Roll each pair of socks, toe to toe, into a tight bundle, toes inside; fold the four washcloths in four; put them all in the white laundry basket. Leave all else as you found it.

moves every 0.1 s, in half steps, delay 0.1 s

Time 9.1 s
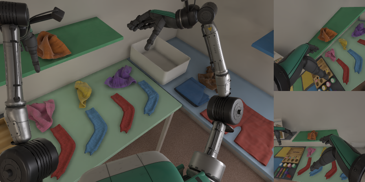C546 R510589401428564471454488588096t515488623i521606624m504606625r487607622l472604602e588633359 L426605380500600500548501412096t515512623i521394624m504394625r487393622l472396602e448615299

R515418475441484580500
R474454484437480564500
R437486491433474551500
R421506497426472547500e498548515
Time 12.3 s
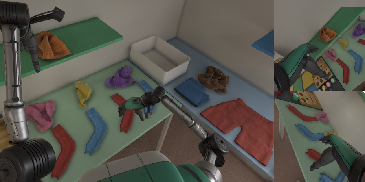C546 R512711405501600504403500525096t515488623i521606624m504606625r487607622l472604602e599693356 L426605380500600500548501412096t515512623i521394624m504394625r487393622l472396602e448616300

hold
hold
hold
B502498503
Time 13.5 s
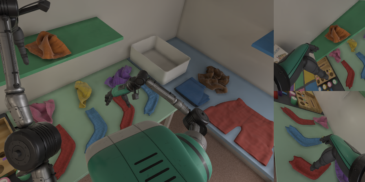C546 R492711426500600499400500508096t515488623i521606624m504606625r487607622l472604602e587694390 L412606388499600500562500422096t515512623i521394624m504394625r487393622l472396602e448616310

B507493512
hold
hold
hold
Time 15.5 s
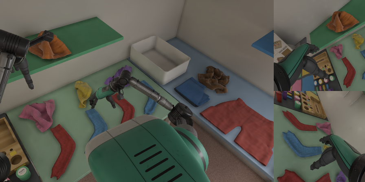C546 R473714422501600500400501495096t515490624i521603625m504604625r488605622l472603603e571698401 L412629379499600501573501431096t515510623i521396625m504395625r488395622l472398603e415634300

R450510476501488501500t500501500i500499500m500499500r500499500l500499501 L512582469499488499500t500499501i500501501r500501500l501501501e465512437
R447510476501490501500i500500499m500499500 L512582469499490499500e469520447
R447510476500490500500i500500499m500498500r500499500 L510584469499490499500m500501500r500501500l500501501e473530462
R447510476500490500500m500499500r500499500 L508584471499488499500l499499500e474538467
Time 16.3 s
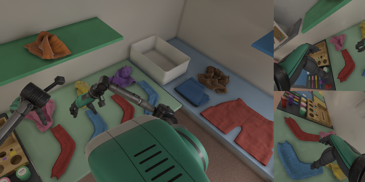C546 R450718411500600500402500479092t515492624i521598627m504601625r488602622l472601604e550701401 L416665366499600501584501445096t515509624i521398625m504397625r488397622l472399604e403646280

R451514480500490500500t500510502i500502500m500498501r500499500l500499501 L511584473500490500500t500499500i500501500m500502500r500501500l501500500e488534478
R454516483500488500500t499500500i500502499m500499500r500499500l501500500 L511586479500488500500r500501500e491530484
R457518486501488501500t500503500i500499500m500497500r500499500l500499501 L512586483499488499500t500499500i500501500r500502500
R459520489500488503500t500496499i500502499m500499500r500499500 L512586486499486499500
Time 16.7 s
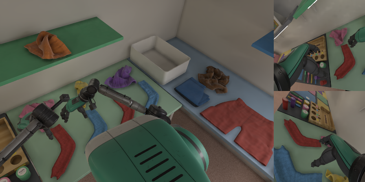C546 R439722407501600500404501471086t515497626i521598627m504599626r488601622l472600604e540700399 L419684361500600501588501453093t515508624i521399625m504399625r488398622l473399604e400653276

R461520490500488503500t500499499i500502499r500498500 L512586486500486500500t500499500i500501500m500501500l499501501
R462522489500486500500 L512588486500488500500r500501500
R461522490500486500500m500499499l500499500 L512588486500488500500t500497501i500501500r500501500e498530504
R461522490501488501500m500499500 L512588489500486500500t500499500m500501500r500501500e500528508
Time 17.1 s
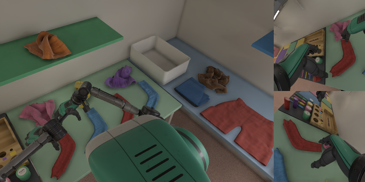C546 R431727404500600500408500462086t515496625i520595627m504599626r488599622l472599605e531700397 L422703358500600501592500461091t515506624i521400625m504400625r488400622l472400605e399660276

R461522490501488501500t500501500m500499500r500499500 L512586489500486500500t500498500r500502500l500501500e502532514
R461520490500486500500t500502500i501508498m500499500l500500501 L513586488499488501500t500495501i500503501m500502500e501536513
R462522489500486500500t500510501i500504499m500497500r500498500l500499501 L512588486500488500500t500499500i500502500m500502500l501500500e504538513
R461520490501488501500t500501500i500503498m500499500 L510588488500486500500m500502500l501502501e504538513
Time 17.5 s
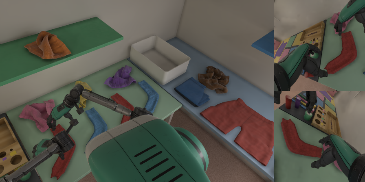C546 R422732402501600500412500453085t515498625i521598627m504597625r488598622l472598605e522698393 L424722355500600500595500470086t515503625i521402626m504401625r488401621l472402605e399667278

R465520492501490501500t500498500 L510580488500488500500
R479512495i500498499 L507548493l500501500
R493502498500498500500 L503514497500498500500
hold
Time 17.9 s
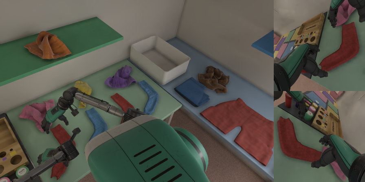C546 R416735401500600500415500448084t515497625i521597625m504596625r488597622l472597606e514695389 L426735354500600500597500477086t515504624i521403625m504402625r488402621l473403606e400674280

hold
hold
R500502500 L500502500
R501516501500496500500 L501514501
R501532501499494501500 L504530502
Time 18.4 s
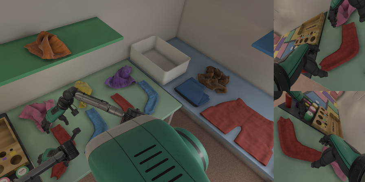C546 R416735401500600500415500447084t515497625i521597625m504596625r488597622l472597606e513695389 L426735353500600500597500477086t515504624i521403625m504402625r488402621l472402605e400675280

R500538503499494501500 L506538503
R500538503500494500500 L504538504
R500538503501494501500 L503538503
R500536503501494501500 L504534502e505510509
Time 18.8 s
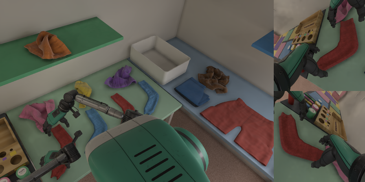C546 R417743401500600500417500444084t515497625i521597625m504596625r488597622l472597606e512696387 L427743354500600500597500477086t515504624i521403625m504403625r488402621l472402605e401678282

R501522501 L504522499
hold
L500500500
hold
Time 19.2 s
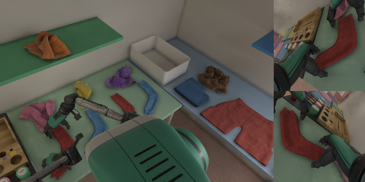C546 R417748401500600500419500441084t515497625i521597625m504596625r488597622l472597606e511696385 L427748354500600500597500477086t515504624i521403625m504403625r488402621l472402605e402680283

hold
R500502500 L500502500
R500504500 L500504500
R500504500 L500504500
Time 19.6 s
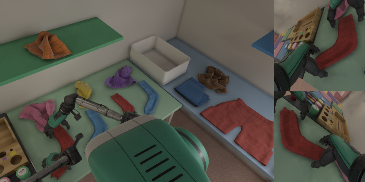C546 R417748401500600500419500441084t515497625i521597625m504596625r488597622l472597606e511696385 L427748355500600500597500477086t515504624i521403625m504403625r488402621l472402605e402680283

R500504500 L500504500
R500504500 L500506500
R500504500 L500506500
R500504500 L501506499
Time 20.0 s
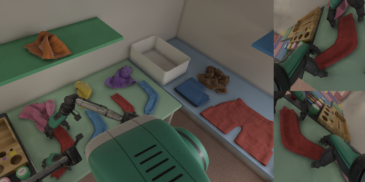C546 R417749402500600500419500441084t515497625i521597625m504596625r488597622l472597606e510697385 L427749355500600500597500477086t515504624i521403625m504403625r488402621l472402605e402680283

R500506500 L501506499
R501506501 L500504500
R501506501 L500506500
R500496500 L500500500
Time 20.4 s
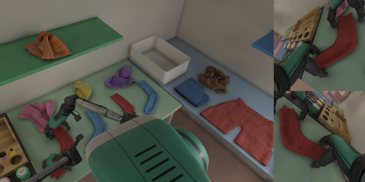C546 R417750402499600500419500441084t515497625i521597625m504597625r488597622l472597606e510697385 L427750355500600500597500477086t515504624i521403625m504403625r488402621l472402605e402681283

L501498499
Lm500500501
R500500500
hold
hold
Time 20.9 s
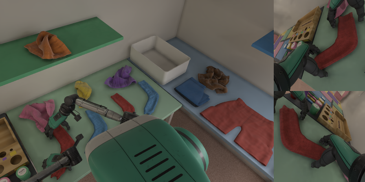C546 R417750402500600500419500441084t515497625i521597625m504597625r488597622l472597606e510697385 L427750355500600500597500477086t515504624i521403625m504402626r488402621l472402605e402681283

hold
R500500500
hold
R500502500
Rt500501500r500497500l500498501 L500502500t500499500i500501500r500503500l500502501
Rt500504500i500497500m500499500 Lt500494501i500503501m500501500
Rt500508501i500495501m500497500 L500500500t500489501i500505501m500502500
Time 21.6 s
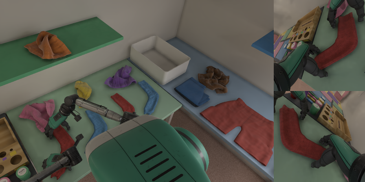C546 R416750402499600500419500441084t515497625i521596625m504597625r488595622l472596607e510697384 L427750355500600500597500477085t515503624i521404625m504403626r488403621l472403606e402681283

Rt500511501i500493501m500496500 Lt500488501i500506501m500503500
R500502500t500511501i500494501m500496500 Lt500491500i500505500
Rm500497500 Lt499507499i500497499
R500502500t500505500i500498500r500498500l500498501 Lt499506499m500500499r500504500l500502502
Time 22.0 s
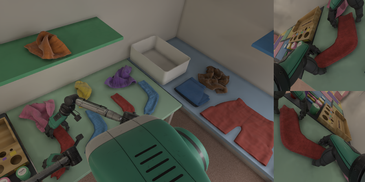C546 R417750402500600500419500441071t515505626i521589626m504592625r488594622l472595607e510696384 L427750355500600500597500477068t516491625i521410626m504405626r488404621l472404606e402681283

Rt501506500i500498500m500498500 Lt500506499i500499499m500503500r500503500l500500501
Rt501506500i500498500m500498500 Lm500504500l500501501
Rt500507500i500497500m500497500 L500500500i500502500m500503500
R500500500t500504499i500498499r500493500l501494501 Lt500498500i500503500m500504500r500503500l500502501
Rt500506499i500497499m500497500 L500502500t500494500i500503500m500501500l500503501
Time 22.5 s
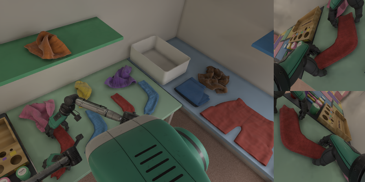C546 R417750402500600501419500441064t515509625i520586626m504590625r488592621l472593608e510696385 L427750355500600500597500477075t515498624i521408625m504408625r488407621l472406607e402681283

Rt500506499i500496499m500496500r500492500l500493501 Lt500490500i500506500m500502500r500505500l500505502
Rt500507500i500494500m500494500r500492500l500493500 Lt500487500i500507500m500503500
Rt500504500m500494500r500492500l500493500 L501500499t500488500i500507500m500505500
R501502499m500495500r500493500l500493500 Lt500504500i500499500
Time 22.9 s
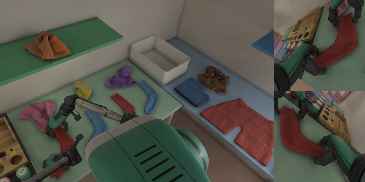C546 R416750402500600500419500441052t515515624i520581625m504585625r488583622l473584609e510696385 L427750355500600500597500477062t515489624i521414625m504409625r488412621l472410609e402681283

Ri501497500m500495500r500494500l500494500 Lt500509500
Rr500495500 Lt500512500
Rm500497500r500496500l500497500 Lt500505500
R500500500i500498500m500498500r500497500l500497500 Lt500501500
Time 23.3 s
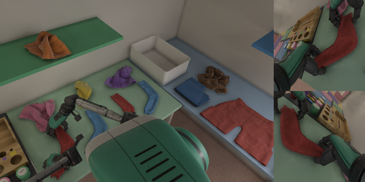C546 R417750402500600500419500441045t515517625i521577626m504579625r488574622l473576609e510697385 L427750354500600500597500477064t515493624i521414625m504413625r488413621l472411609e402681283

Ri500499500r499499500l500499500 Lt500498500i500501500r500505500l500504500
Rt500497500i500503500m500502500r499504500l500504501 Lt500494500i500503500m500501500r500506500l500506500
Rt500494500i500507500m500505500r500510500l500510500 Lt500489500i500506500m500503500r500506500
Rt500493500i500507500m500506500r500511500 Lt500488500i500507500m500504500l500503500
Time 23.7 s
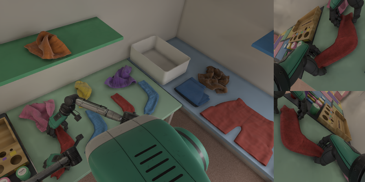C546 R417750402500600500419500441044t515517625i521576626m504577625r487573622l473575609e510697385 L427750354500600500597500477064t515493624i521414625m504414625r488417621l472415610e402681283

Rt500494500l500507499 Lt500490499i500507500m500505500r500504500l500503500
R500500500t500496500 Lt500505500i500497500m500500501r500496500l500497500
Rl500502500 Lt500509500m500499500
R500502500 Lt500508500i500493500m500498500
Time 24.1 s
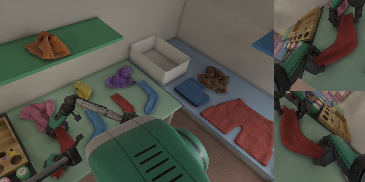C546 R417750402500600500419500441057t515510625i521583626m504583625r487584622l473585609e510697385 L427750354500600500597500477048t515482624i521421625m504418625r488420622l472418609e402681283

Li500498500
R500502500 Lm500498500l500499500
Rt500501500i500499500r500496500l500496500 Lt500497500i500501500m499500500r500505500l500504500
Rt501506500i500497500m500498500r500497500 Lt500493500i500503500m500501500r500506500l500505500
Rt501511500i499495500m500497500r500498500l500498500 Lt500489500i500506500m500503500
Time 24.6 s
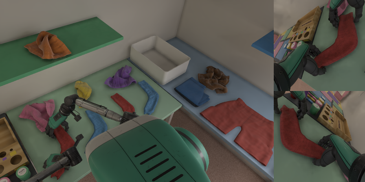C546 R416750402500600500419500441058t515509624i521583626m504583625r487583622l473585609e510696384 L427750354500600500597500477059t515490624i521415625m504416625r488416622l472415609e402681283

Rt501513499i499494500m500497500r500496500l500497500 L500502500t500488499i500506500m500504500l500502500
Rt500512498i500494499m500496499r500494500l500495500 Li500505500m500504500r500503500l500503500
R500500500t500510498i500494499m500495499r500493500l500493500 L500500500t500492499i500507500m500505500r500505500l500505500
R500500500t500508499i500494499m500494499r500494500l500494500 Lt500494499i500507499m500505499r500505500l500505500
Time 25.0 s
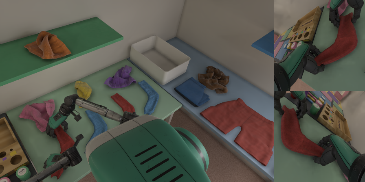C546 R417750402500600500419500441042t516520624i521577625m504579625r487578622l472580609e510696384 L427750355500600500597500477043t515477624i521420625m504420625r488422622l472420609e402681283

Ri500495500m500495500r500495500l500495500 Lt500494499i500507499m500505499r500505500l500504500
R500500500m500496500r500496500l500496500 Lt500497500m500504500r500504500l500504500
Rt500500501r500496500l500496500 L500500500t500501501r500504500l500504500
Rt500498501m500498500r500496500l500496500 Lt500503501i500500501m500502501r500503500
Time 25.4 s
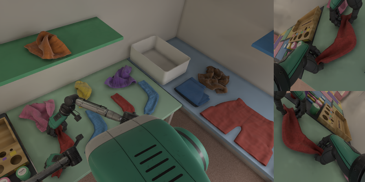C546 R416751402500600500419500441029t516528623i521571625m504573624r487571622l472573609e510697384 L427750354500600500597500477029t515471623i521427624m504426624r488428622l472426609e402681283

R500502500m500498501r500496500 Li500500501r500503500l501503500
Rt499497501l500497500 L500502500m500502500
Rr500498500 L500502500t500501500r500502500l500502500
Rl500499500 Lt500502500m500501500l500501500
Rt500496501i500501501m500501500r500503500l500503500 Lt500503500m500499500r499498500l500498500
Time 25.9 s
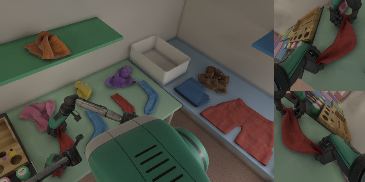C546 R416750402499600500419500441028t516527624i521570625m504570625r487566622l472568609e510696384 L427750354500600500597500477030t515474624i521428625m504429625r488432621l472430609e402681283

R501502501t499494501i500502501m500502500r500506500l500507500 L500500500t500505501i500499500r499495500l500495500
Ri500503500r500507500l500507500 Lm500498500r500494500l500494500
Rt499494500 Li500499500
Rt500494500 L500502500i500498500
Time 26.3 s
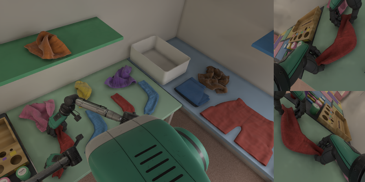C546 R416750402500600500419500441032t515525624i521572625m504572625r487572622l472574609e510696384 L427750354500600500597500477036t515478624i521428625m504427625r487427622l472425609e402681283

Rt500494500 Lt500501500
R500500500 L500500500
Rt500499500r500497500l500497500 Lt500499500r500504500l500505500
R500502500t500506500i500498500m500499500r500495500l500495500 Lt500494499i500502500m500501500r500505500
Rt501511499i500496500m500497500 Lt501489498i500504499m500502499
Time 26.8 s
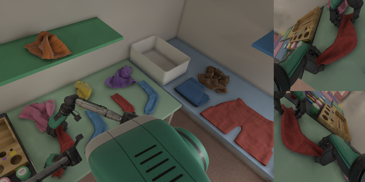C546 R416750402500600500419500441038t515520624i521573625m504572625r487573622l472574609e510696384 L427750355500600500597500477037t515479624i521427625m504427625r488427622l472425609e402681283

Rt501513498i500495499m500497499 L500502500t501488498i500505500m500503500
R500500500t501511498i500495499m500496499r500497500l500498500 Li500505499r500502500l500502500
Rt500506499r500497500l500497500 Lt500495499i500504500m500503500r500502500
R500500500t499500500i500499500r500497500l500497500 Lt500499500r500503500l500503500
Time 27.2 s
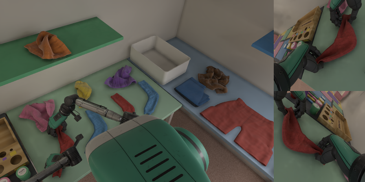C546 R416751402500600500419500441021t516532623i521568624m504569625r487568622l472570609e510696384 L427750355500600500597500477022t516467622i521431625m504429625r488431622l472429609e402681283

Rt499497501r500497500l500497500 Lt499502501i500500501r500503500l500503500
Rt499496502 Lt499503501
R500502500t500496501i500501501 Lt499503501r500502500l500502500
Rm500499501r500499500l501498500 Lt500503501l500502500
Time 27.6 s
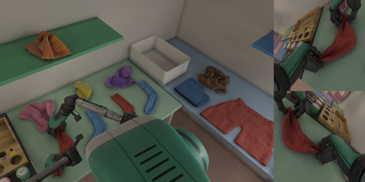C546 R416750402499600500419500441020t515532623i521567624m504567624r487564622l472566609e510697384 L427750355500600500597500477020t515468623i521433625m504431625r488435622l472433609e402681283

Rr500499500
Rt500497501l500499500 Lt500502501m500501501
Rt500497501r500502500l500502500 L500500500t500503500r500498500l500498500
R503502500r500501500l500502500 Lt500501500i500502500m500503500
Rt500502500i500498500m500499500r500499500l500499500 Lt500496500m500500499r500501500l500501500
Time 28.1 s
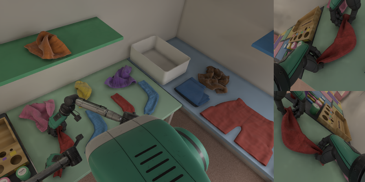C546 R416750402499600500419500441022t515530624i521568625m504567625r487564622l472566609e509696384 L427750354500600500597500477024t515471624i521433625m504432625r488435622l472434609e402681283

R501502501t500507498i500495499m500497499 Lt500491498i500504499m500501499
Rt501510498i500494499r500498500 Lt501488497i500505498m500501499r500503500
Rm500497499r500498500l500498500 Li500505499m500502500
L500500500
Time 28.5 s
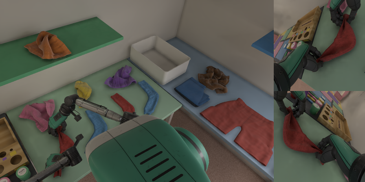C546 R416751402500600500419500441012t516537622i521563624m504564624r487562622l472564609e510697384 L427750355500600500597500477011t516462622i521437624m504434624r488437622l472435609e402681283

Rt500503500i500497500m500498500r500498500l500498500 Ll501501500
Rm500498500r500498500l500498500 L500502500m500501500r500501500
Rt500503499i500497499m500497500r500498500l500498500 Lt500498500i500502500r500502500l500502500
Ri500497499r500497500l500498500 Lm500501500
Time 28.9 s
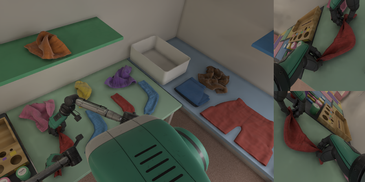C546 R416751402499600500419500441006t516540622i521561625m504562624r487560622l472562609e510697384 L427750355500600500597500477007t516459621i521439624m504435624r488438622l473436609e402681283

Rt499500500i500499500l500498500 Lm500501500
Rt499497501 Lt500498500m500502500r500501500l500501500
R500502500t499497501i500501500 Lt500499500r500501500l500501500
Rt499497501i500501500l500499500 Lt500500501r500502500l500502500
R500500500t500502500i500499500 Lt500498500i500503500m500501500
Rt500505499i500497500m500498500 Lt500497499i500503499m500501500
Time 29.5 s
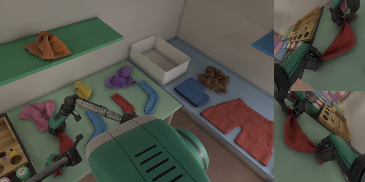C546 R416751402499600500419500441006t516538623i521560624m504560624r487557622l472559609e510697384 L427750355500600500597500477005t516459622i521440624m504437624r488441622l472439609e402681283

R500502500 L503500500t500496499i500504499m500502500r500501500l501501500
Rt500505498i500497499r500499500l500499500 Lr500501500l501501500
Rt500505498i500496499m500498499r500498500
Lt500496499i500504499m500501500r500501500l500501500
R500500500m500498500 Lm500501500r500501500l500501500
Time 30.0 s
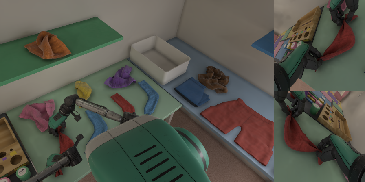C546 R416751402499600500419500441002t516541622i521559624m504558624r487556622l472558609e510697384 L427750355500600500597500477002t516457622i521441624m504439624r488442621l473440609e402681283

hold
Li500505499m500501500r500501500l500501500
Rl501499500
Lm500502500r500501500l500501500
L500502500t500495498
Lr500501500l500501500
Li499505498
hold
R503490500 L501492501
R506472503 L504472502i500505499
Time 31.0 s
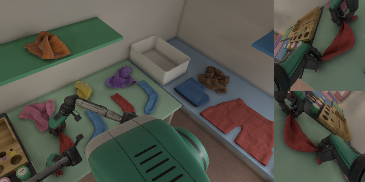C546 R416750402500600500419500441002t516541622i521558624m504558625r487555622l473557609e510697384 L427750355500600500597500477001t516457622i521441625m504441625r488444621l472443609e402681283

R510456507t500505499 L508458506
R511452509 L511454509
R517458512r500499500 L517460512
R521464516t500506498i500496499m500498499l500499500 L522464518t501494498m500501499r500501500
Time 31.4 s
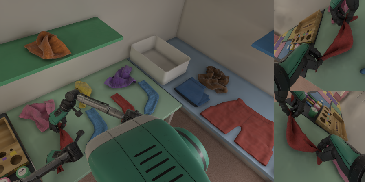C546 R418742403499600500419500441002t516541623i521558625m504558625r487555622l473557609e512696387 L429742356500600500597500477001t515457622i521441625m504441625r488445621l472443609e402679284

R526470522 L526470522
R530472524r500499500 L529472525e511488539
R532476525i499495499 L532476525
R533478527 L533478527e517488542
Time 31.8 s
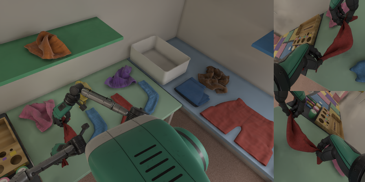C546 R424735408499600500419500441001t516541623i521558625m504557625r487554622l473556609e517696391 L435735361500600500597500477001t516457622i521441625m504441624r488445621l472443609e404677291

R533482527 L534482525e520478545
R537488528m500497499 L536488527e522470547
R540496531 L539494530e527474549
R540498531l500499500 L540498534e531472551
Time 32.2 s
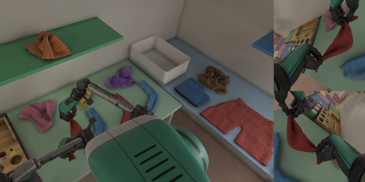C546 R432732414499600500419500441001t516541623i521558625m504557624r487554622l473556609e522696394 L442732367500600500597500477001t516457622i521441625m504441624r488445621l472443609e407673300

R541500533 L541500533e534470551
R541500533 L540500531e534470548
R538500532 L540498531e537472545
R538500532 L541498533e540480542
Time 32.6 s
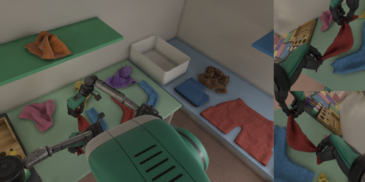C546 R440732421499600500419500442001t516541623i521558625m504557625r487554622l473555609e529697397 L451732374500600500597500477001t516457622i521441625m504441624r488445621l472443609e414667311

R532498525 L532498525
R517500512 L515500510500500500500
hold
hold
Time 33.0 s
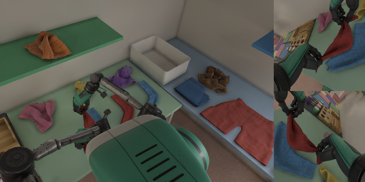C546 R446732426499600500419499441001t516541623i521558625m504557625r487554622l473555609e532696399 L456732379500600500597500477001t516457622i521441625m504441624r488445621l472443609e420664317

hold
hold
hold
hold
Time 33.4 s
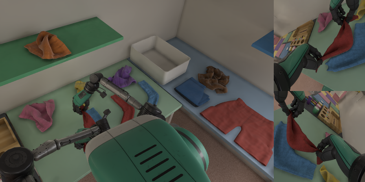C546 R445732426500600500419500441001t516541623i521558625m504557625r487554622l473555609e532696399 L456732379500600500597500477001t516457622i521441625m504441624r488445621l472443609e420664317

hold
L500498500 B500494500
B500485500
B500473500
B500463500
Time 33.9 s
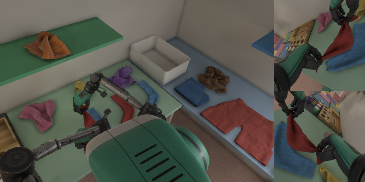C546 R446732427500600500419500441001t516541623i521558625m504557625r487554622l473555609e534696401 L457732380501600500597499477001t516457622i521441625m504441624r488445621l472443609e422664319

R507500504 B500454500
B500449500
B499444501
B499442501
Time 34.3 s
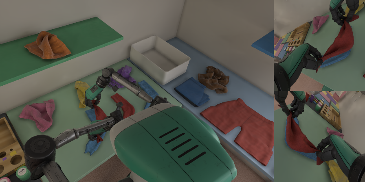C546 R462732439500600500419500442001t516541623i521558625m504557625r487554622l473555609e548696412 L472732392500600500597500477001t516457622i521441625m504441624r488445621l472443609e436664331

B500442500
B500444500
B500448500
B500454500
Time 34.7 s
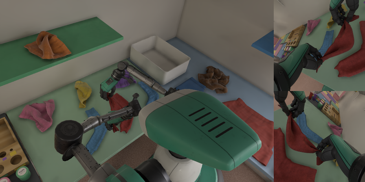C546 R481732455499600500419500441001t516541623i521558625m504557625r487554622l473555609e567696428 L491732408500600500597500477001t516457622i521441625m504441624r488445621l472443609e455664347

B500463500
B500472500
B500483500
hold
